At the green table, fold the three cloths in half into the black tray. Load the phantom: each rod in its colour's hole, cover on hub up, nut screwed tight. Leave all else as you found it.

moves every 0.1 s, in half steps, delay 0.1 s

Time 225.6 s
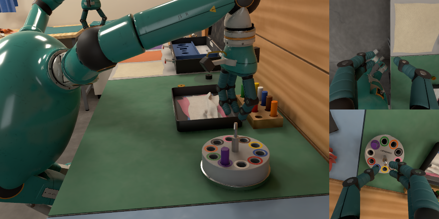C524 R537568396500600502465498594022t500480646i512518646m488519647e467531404 L413549613500600501600500493042t500530646i512471647m488471646e348523632

R547502564500514500500
R547502564500514500500
R547504566498514500500
R547504566498514500500
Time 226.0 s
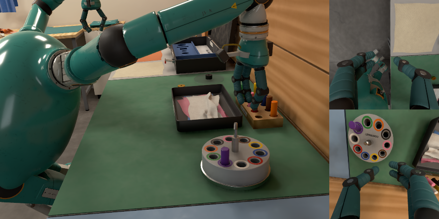C524 R546568409500600502474498597022t500480646i512518646m488519647e475531408 L413549613500600501600500493042t500530646i512471647m488471646e348523632

R547504564500514500500
R546506561500512500500
R542510558498510500500
R539512554498508500500
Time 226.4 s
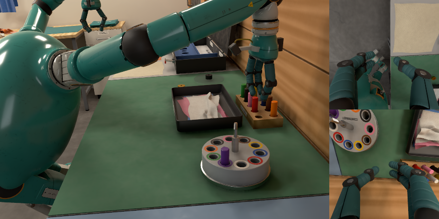C524 R558569425500600501485499599022t500480646i512518646m488519647e489534419 L413549613500600501600500493042t500530646i512471647m488471646e348523632

R538514551500508500500
R536516549500508500500
R536516549500506500500
R536516549500506500500
